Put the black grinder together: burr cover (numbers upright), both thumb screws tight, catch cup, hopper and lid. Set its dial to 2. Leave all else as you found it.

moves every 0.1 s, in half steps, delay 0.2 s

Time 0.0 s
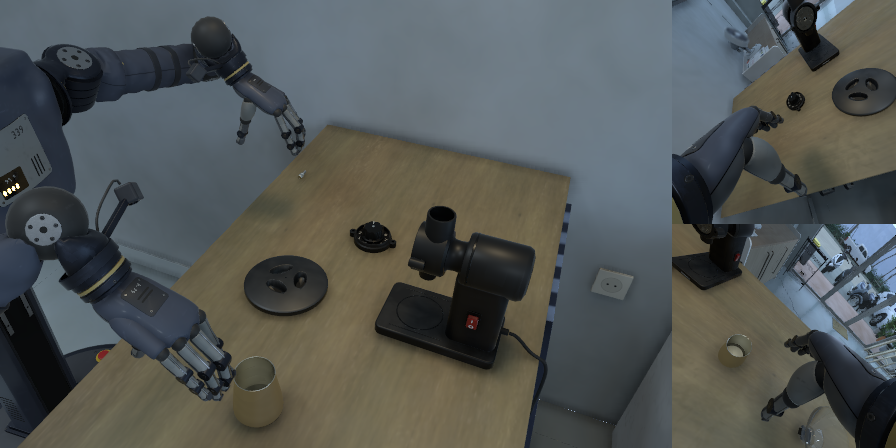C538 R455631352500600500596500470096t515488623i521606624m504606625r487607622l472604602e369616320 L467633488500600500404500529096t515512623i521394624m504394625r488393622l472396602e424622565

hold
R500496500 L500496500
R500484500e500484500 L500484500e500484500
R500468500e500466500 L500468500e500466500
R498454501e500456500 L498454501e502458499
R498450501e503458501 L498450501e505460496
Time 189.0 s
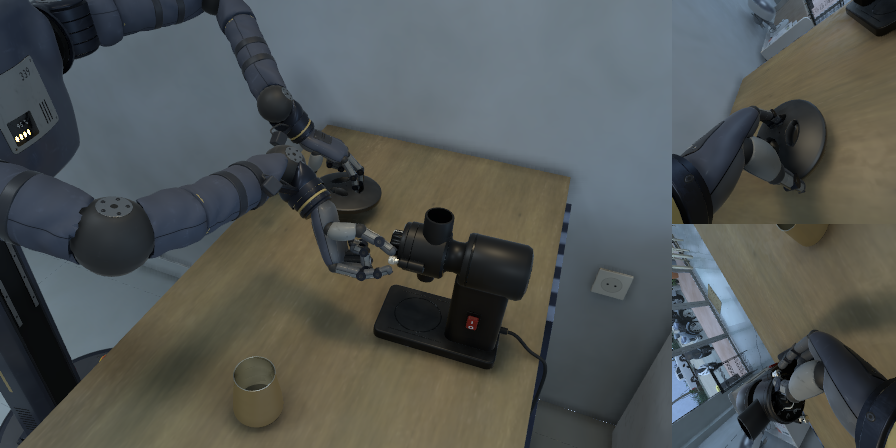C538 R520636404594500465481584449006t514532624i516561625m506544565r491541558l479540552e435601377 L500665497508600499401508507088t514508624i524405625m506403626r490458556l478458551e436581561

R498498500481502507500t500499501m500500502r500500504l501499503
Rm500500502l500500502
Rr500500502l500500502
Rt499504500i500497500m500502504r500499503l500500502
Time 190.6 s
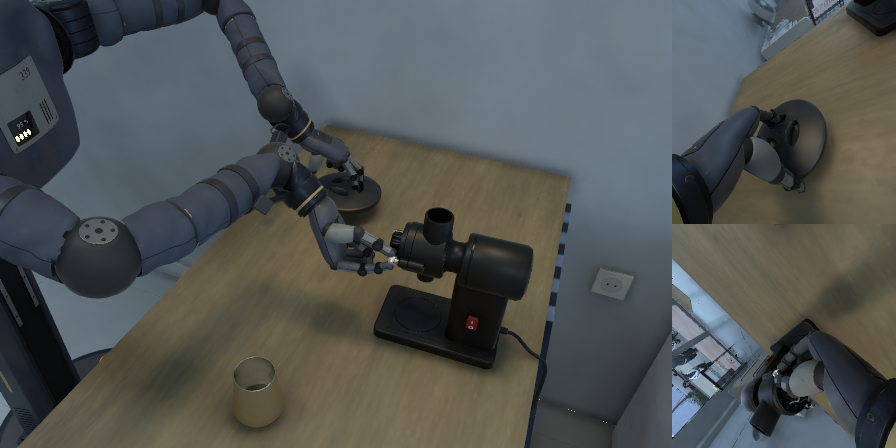C538 R520636405593500464496599489000t514536624i516557625m507544570r490540563l479540556e432604369 L500665497508600499401508507088t514508624i524405625m506403626r490458556l478458551e435581561

R500504498585500467500m500500497r500500497l500500498
R500504498580498468500
R498504498551498481500t504512496i501491496m500500497r499501498l500501498
hold
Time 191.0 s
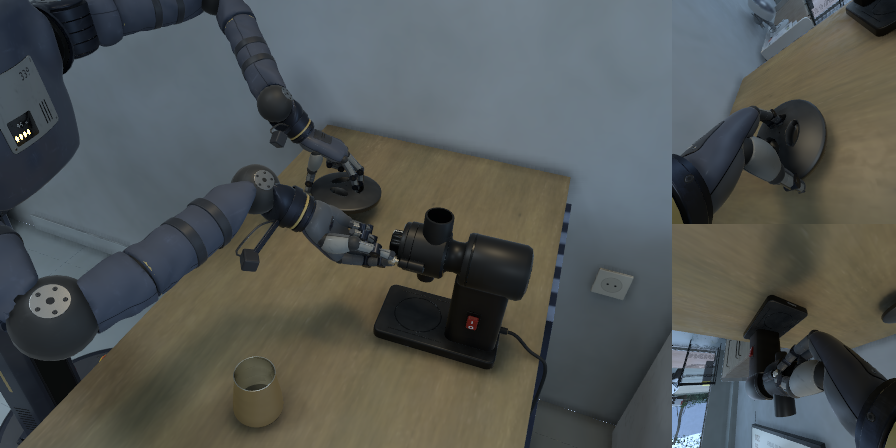C538 R520635405593500464520584551000t513536624i516557625m507544567r491540559l479539553e421614355 L500665497508600499401508507088t514508624i524405625m506403626r490458556l478458551e435581561

hold
Rt505512497m500501498r500501499l500501499
R498506500500500500500t504509498i501493498m500501499
R500504500502500500500t501503499i500498499m500500501
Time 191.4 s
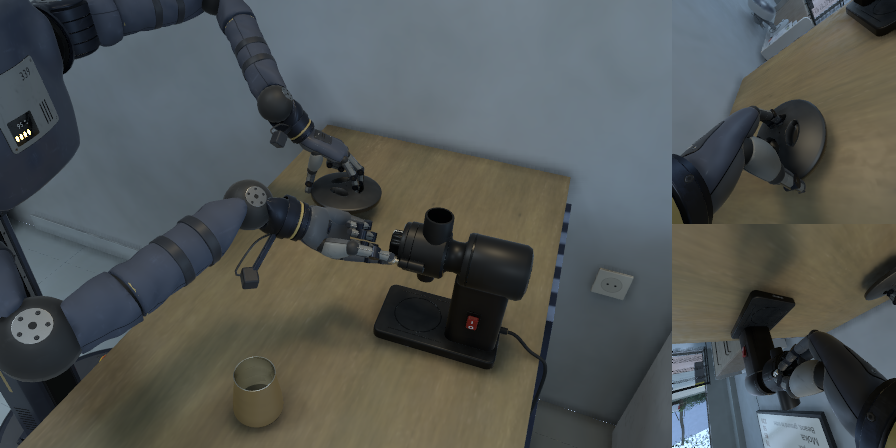C538 R520635405593500464524574563000t513537624i516557625m507544564r490541558l479541552e417619351 L500665497508600499401508507088t514508624i524405625m506403626r490458556l478458551e435581561

R500504500496500501500t500499500i500501500m500499501r500499501l500499501
R500504502466500512500t500498500i500502500
R500502502432500526500t500497500i499503500
R502500502415500534500i500502500
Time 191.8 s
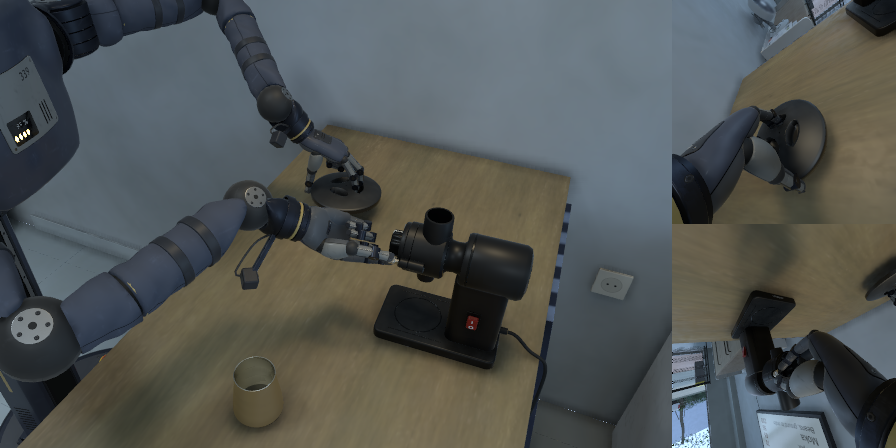C538 R520636404593500464523576560002t512534625i516558625m507544564r490541557l478541552e416619351 L500665496508600499401508507088t514508624i524405625m506403626r490458556l478458551e436581561

R500500502411500534500
R498500502413500534500
R500500500413502536500
R500498498413502536500
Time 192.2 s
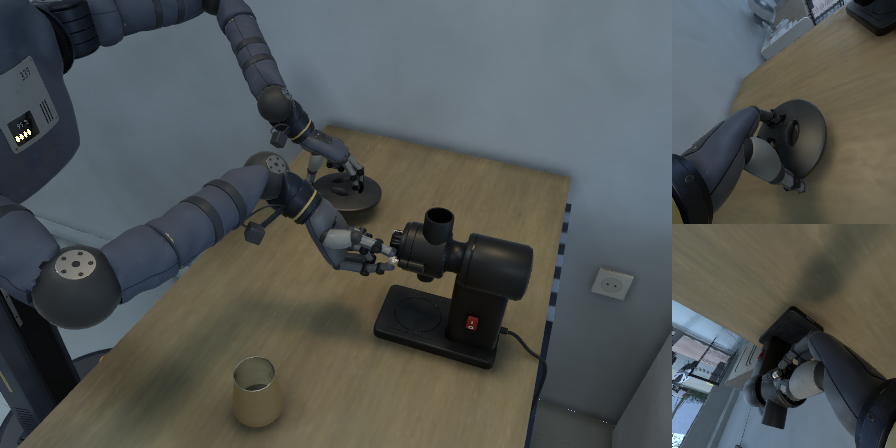C538 R520636405594499465502600503005t513532625i516560625m507544564r490540558l478540552e427608361 L500665497508600499401508507088t514508624i524405625m506403626r490458556l478458551e436581561

R500498500411502534500
R498500500411500534500t501499499i499501500m500499503r500500502l501500502
R498498500418500531500t501499500m500498504l501498503
R500498500451502519500t502499500i500502501m499500507r500501504l501498503
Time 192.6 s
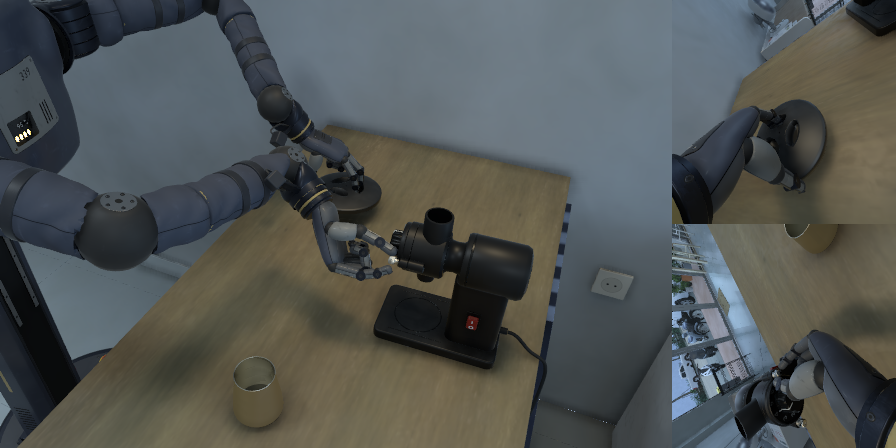C538 R520636404594500465478578441005t513532624i516560625m507544564r490540558l478540552e435601377 L500665497508600499401508507088t514508624i524405625m506403626r490458556l478458551e436581561

R500498500483502507500r500500504l501499503
Rr500501503l500500502
Rt499499500m500500502r500500502
R500500502500500500500t500503500i500495500m500500503r500500503l500501503
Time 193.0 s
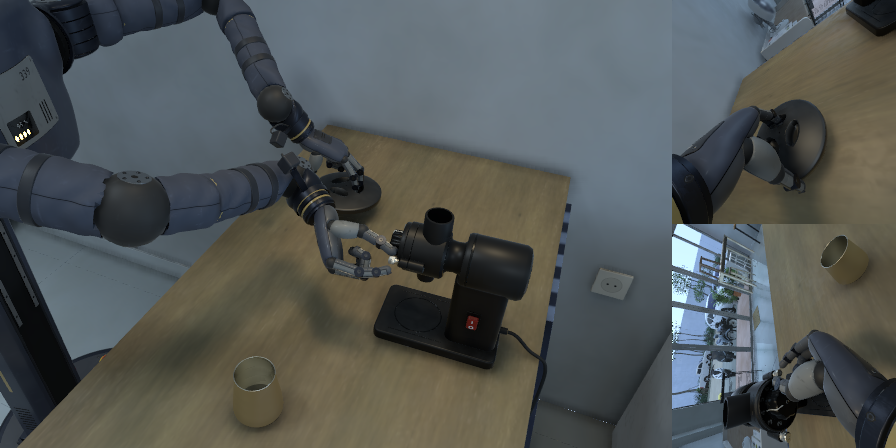C538 R520636404593500464470554421006t515532624i516563626m506543571r490540563l479538557e436600387 L500665497508600499401508507088t514508624i524405625m506403626r490458556l478458551e436581561

R500498500498500500500t500504500i500494500
R500498498496500501500i500494499
R500498498500500500500t500504500i501493500
R500498498508500497500t500502499i500496499
R500498498538500485500t500507498i501492497m500500498r500500498l500500498
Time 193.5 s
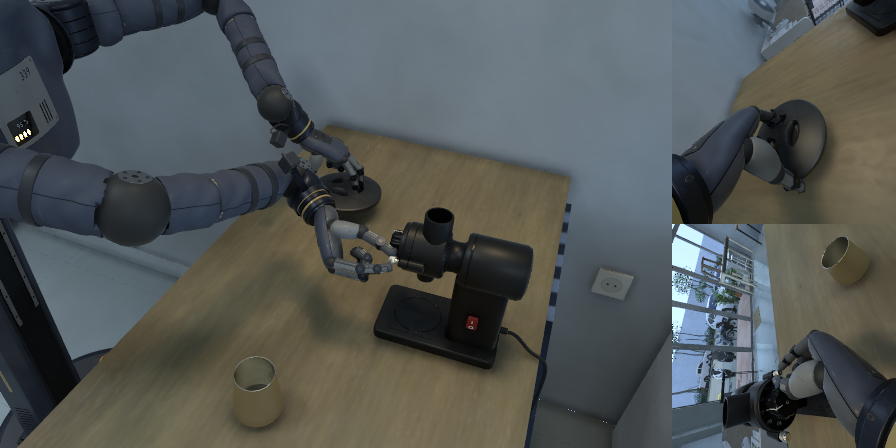C538 R520636404593500464470552420002t515534624i516558626m506543574r490540566l479539560e436600387 L500665497508600499401508507088t514508624i524405625m506403626r490458556l478458551e435581561

R500500498570500473500t501511496i502487494m500500497r500500497
R500500500585500466500t502512496m500500497l501500497
R498500500585500466500t503513496i502487495m500500497r500500497
R498502500585500466500t504512497m500500497r500500497l501501498
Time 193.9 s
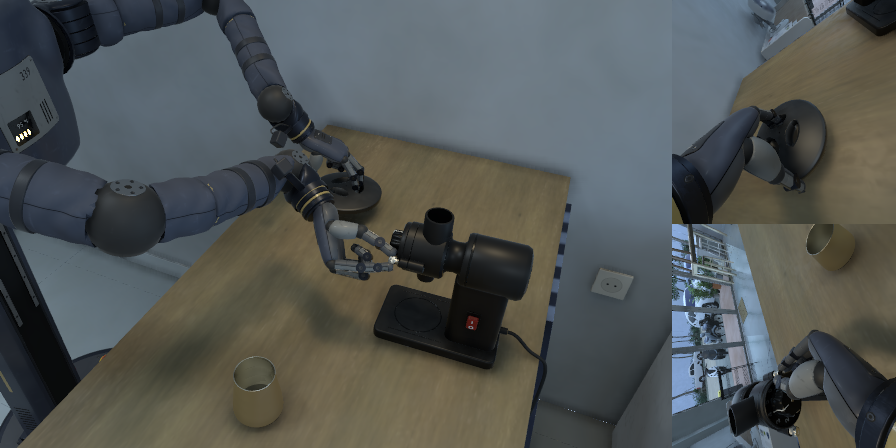C538 R520636404593500464476575438000t514535624i516556626m506544573r490540564l479539558e435600380 L500665497508600499401508507088t514508624i524405625m506403626r490458556l478458551e435581561

R498502500587498466500m500500497r500500497l500500498
R498502500587498466500m500500497r500500497l500500498
R498502500585498467500
R498502500585500467500m500500497r500501497l500501498
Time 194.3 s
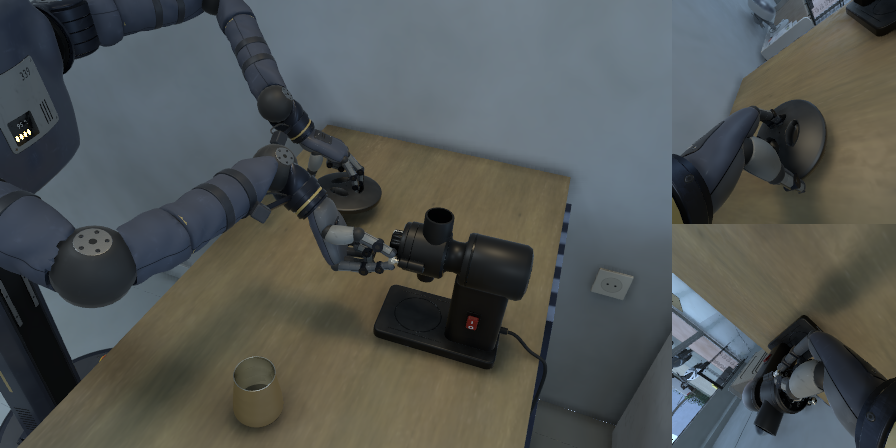C538 R520636404593500464499600498000t513535624i516556626m506544569r490540561l479540555e429606364 L500665497508600499401508507088t514508624i524405625m506403626r490458556l478458551e435581561

R498502500580500470500
R498502500551498481500t505513497m500500497l500501498
Rm500500497r499501498l500501498
hold
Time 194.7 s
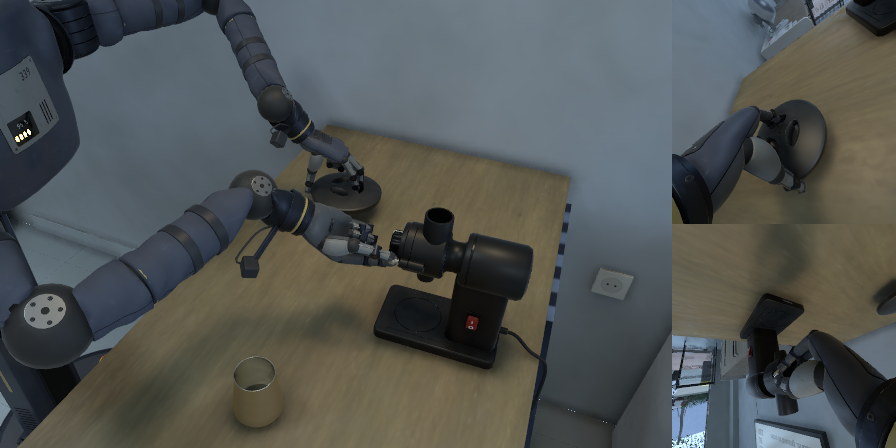C538 R520636405593500463522580557000t513535624i516556626m506544566r491541558l479541553e418618353 L500665497508600499401508507088t514508624i524405625m506403626r490458556l478458551e435581561

hold
hold
hold
R500502500502500500500t503506498i501494498r500501500
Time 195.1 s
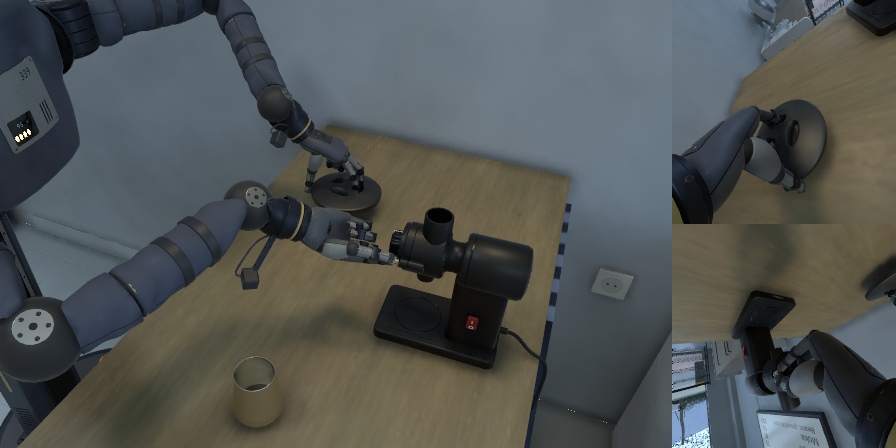C538 R520636405593500464524574563000t514535625i516556626m506544563r490542556l478542551e416620352 L500665497508600499401508507088t514508624i524405625m506403626r490458556l478458551e435581561

R500502500498500500500t501500500i500499500r501500500
R500502502466500512500t500499500i500502500r500499500
R500500502432500526500t500498500i500503500r500499500
R500498502417500533500t500497500i499504500r499500500
R500500502413500534500t500496500i499506500m500500502r500500502l500499501
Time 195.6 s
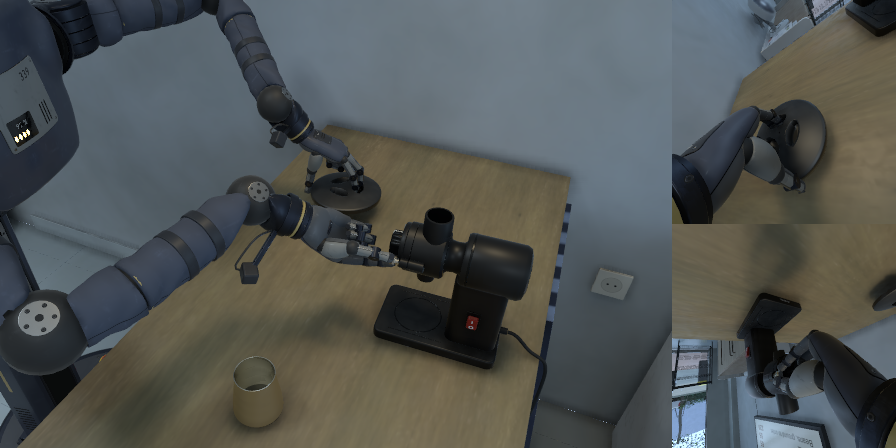C538 R520636405593500464519585549003t514533625i516557626m506544563r490541556l478542551e418618353 L500665496508600499401508507088t514508624i524405625m506403626r490458556l478458551e436581561

R500500502411500534500t500497499m500497504r500499503l501497503
R500498500411502534500t501500499i500502499m500499507r500499507l501498505
R500498498413502534500m500500505l500499503
R500498498413502534500m500500503l500500502
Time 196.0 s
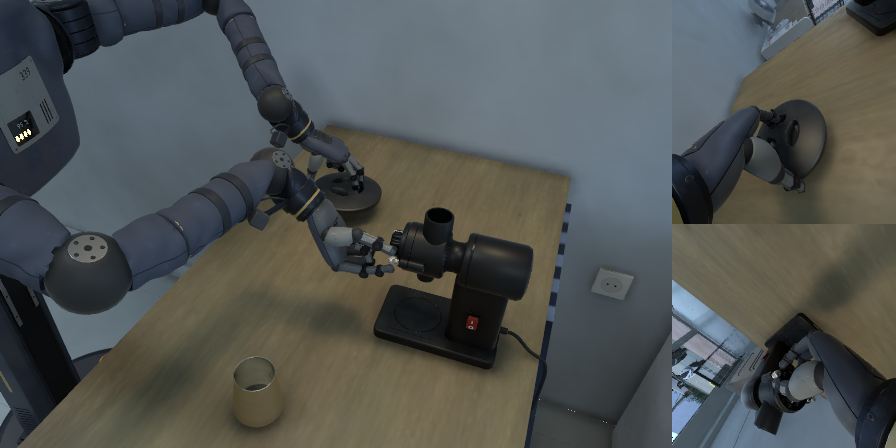C538 R520636405594500465495599486008t514529625i515563626m506542566r490540559l479539553e429606365 L500665497508600499401508507088t514508624i524405625m506403626r490458556l478458551e436581561

R498498500413502534500m500500502r500500502l500500502
R498496500418502533500m500500502r500500502
R500496500449502521500m500500502r500500502
R500498500481500507500m500500502r500500502l501500502
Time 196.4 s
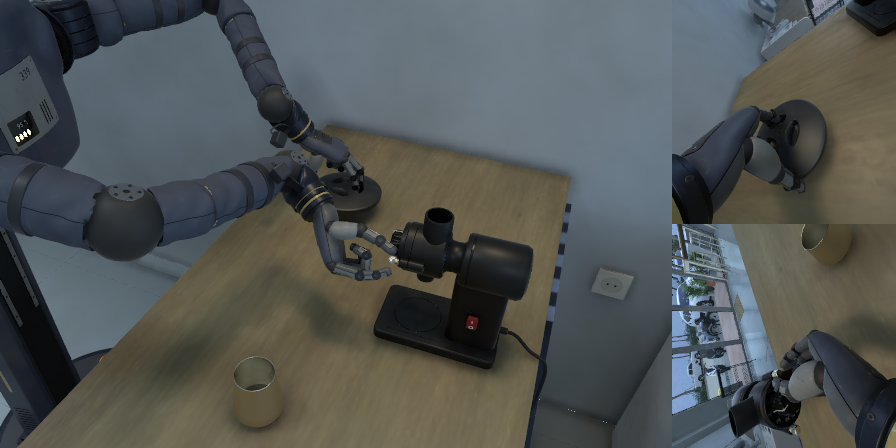C538 R520636404594500465474567430007t515530624i515563625m506542571r490540564l478539557e435601381 L500665497508600499401508507088t514508624i524405625m506403626r490458556l478458551e436581561

Rt499500500
Rm500501502
Rt499503500i500498500l500500501
R500498500498500500500t499504500i500497500
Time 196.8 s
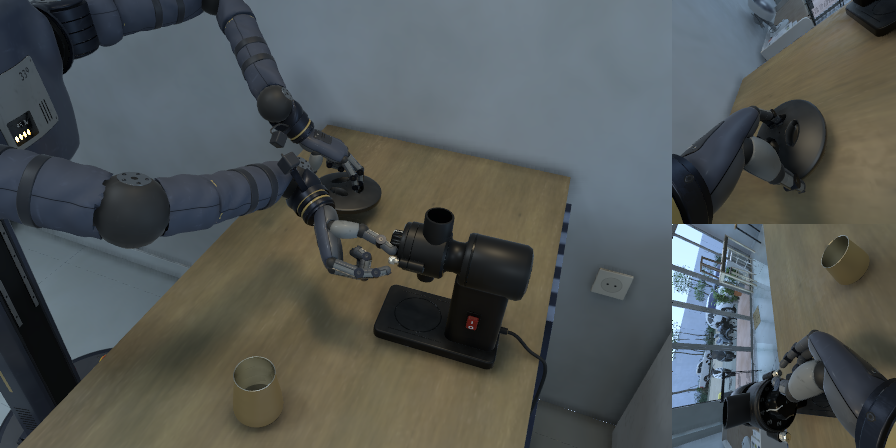C538 R520636404594500465470553421006t516531624i515563625m507542573r490540566l479539559e436600387 L500665496508600499401508507088t514508624i524405625m506403626r490458556l478458551e436581561

Ri500497500
R500498498t499504500i500496500
R500498498508502497500t500499500
R500500498538502485500i500496500
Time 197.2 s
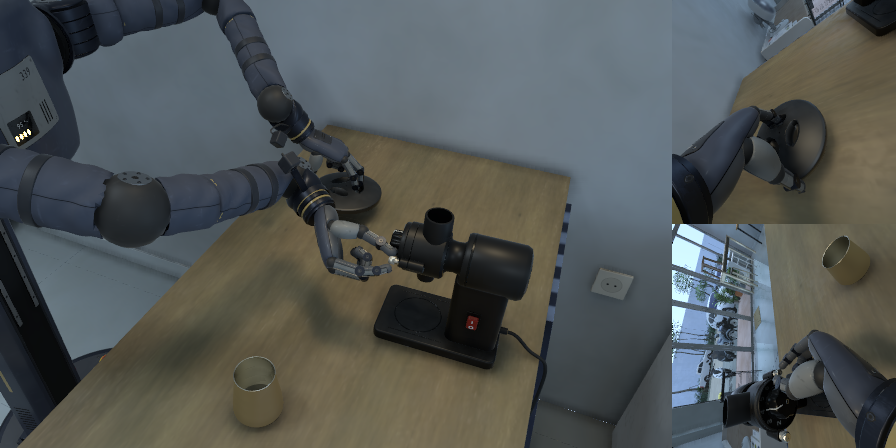C538 R520636404594500465470552420002t515534624i516560625m507543574r490540566l479539560e436600387 L500665497508600499401508507088t514508624i524405625m506403626r490458556l478458551e435581561

R500502498570500473500t501502500i500499500
R500500498585498467500t501507498i501495498m500500499r500500499l500500499
R498500498585500467500t501512497i501492497m500500497r500500497l501500497
R500500498585500467500t502512496i502491496e470524422
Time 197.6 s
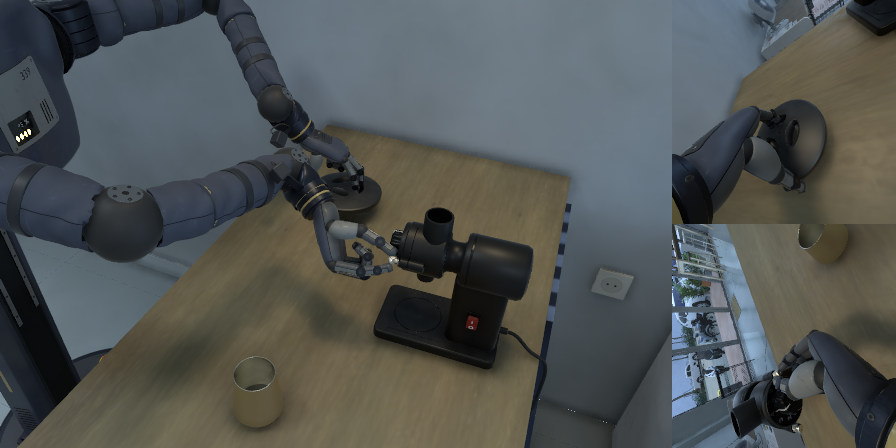C538 R520636404593500464479580445001t515534624i516558625m507543574r490540566l479539560e435601381 L500665497508600499401508507088t514508624i524405625m506403626r490458556l478458551e435581561

R500502500587500466500m500500497r500500497l501501497
R498502498587498466500t503512496i501492497m500500497r500500497l501500497
R498502498585498467500m500500497r500500497l500500498
R498502498585498467500t504511497m500500497r500500497l500500498
